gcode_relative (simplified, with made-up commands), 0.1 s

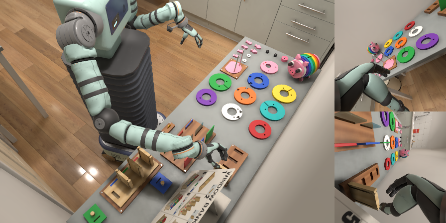R 600 -401 140, 63 -27 -73, 39 92 0, 25, tips 13 20 104, 17 58 105, 4 58 105. L 342 216 139, 0 0 -100, -100 0 0, 81, tips 13 10 103, 18 -89 104, 3 -90 105. Base. Camera 535 -814 1023, -18 54 -82, 96 28 -3

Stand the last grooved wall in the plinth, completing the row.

T1 G91 G1 X0.5 Y-0.3 Z-10.8 A0.0 B0.0 C0.0 S25.4
